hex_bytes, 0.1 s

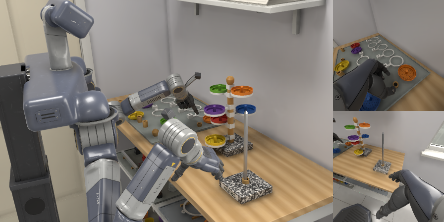R 38 559 921, -28 87 41, 90 8 43, 96, tips 15 -12 123, 21 106 124, 4 106 125, -13 107 122, -28 104 102. L 86 676 1675, 46 88 10, 22 0 -98, 21, tips 15 -22 125, 16 -72 126, 6 -43 75, -10 -40 66, -21 -39 60. Base. Camera 1631, -3 37 93, 100 7 0

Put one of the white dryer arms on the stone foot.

80080080080080080000080080080080080080080080080080080080080080080086A70F847844801781C86800800800800800800800800800800800800800800800800800800
